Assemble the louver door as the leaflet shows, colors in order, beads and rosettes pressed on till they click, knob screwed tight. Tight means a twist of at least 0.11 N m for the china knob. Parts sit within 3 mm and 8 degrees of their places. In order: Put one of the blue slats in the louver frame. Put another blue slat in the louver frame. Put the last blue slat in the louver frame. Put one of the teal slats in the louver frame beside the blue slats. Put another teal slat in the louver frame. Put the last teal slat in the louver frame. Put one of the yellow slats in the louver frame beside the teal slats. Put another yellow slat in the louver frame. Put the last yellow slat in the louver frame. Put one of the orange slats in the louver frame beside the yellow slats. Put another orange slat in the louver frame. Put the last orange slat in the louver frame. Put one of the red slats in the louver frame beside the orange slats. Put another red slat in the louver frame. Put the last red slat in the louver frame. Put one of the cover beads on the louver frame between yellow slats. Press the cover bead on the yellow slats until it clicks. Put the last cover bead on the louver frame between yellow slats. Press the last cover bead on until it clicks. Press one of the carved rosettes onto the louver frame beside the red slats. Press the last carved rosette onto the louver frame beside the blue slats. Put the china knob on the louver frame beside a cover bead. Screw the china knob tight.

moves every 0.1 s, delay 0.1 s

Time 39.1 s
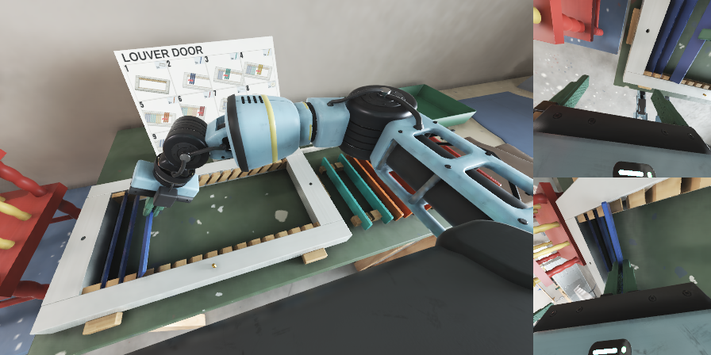C550 R434588298439577479574564519005e543539315 L401555258500600500596500527110e360526197

R497504499501501500500
R497504499
R496504499
R496505499
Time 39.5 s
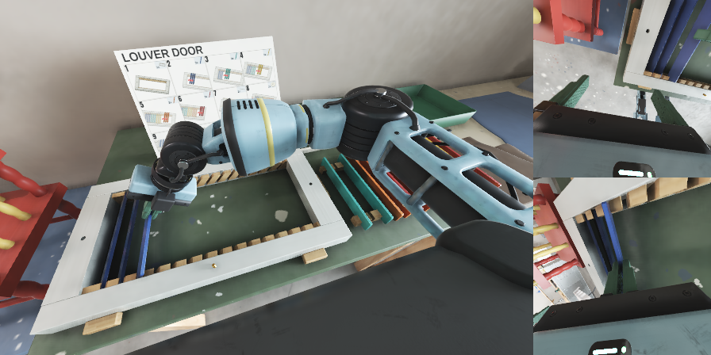C550 R433590298439577481575564519005e542539315 L401555258500600500596500527110e360526197

R497505499
R497504499
R497504499
R496504499
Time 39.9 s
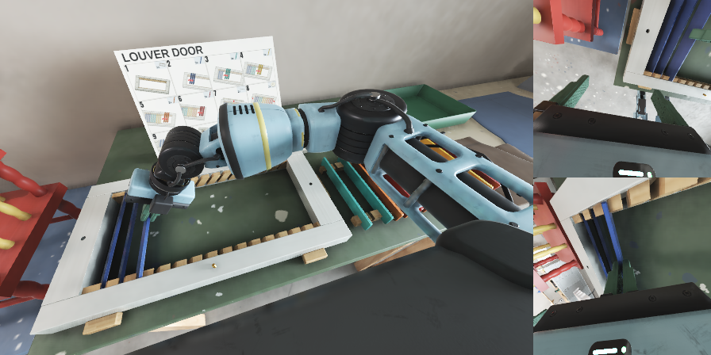C550 R431592297439577481575564519005e540540315 L401555258500600500596500527110e360526197

R496504500
R497504499
R498503499
hold
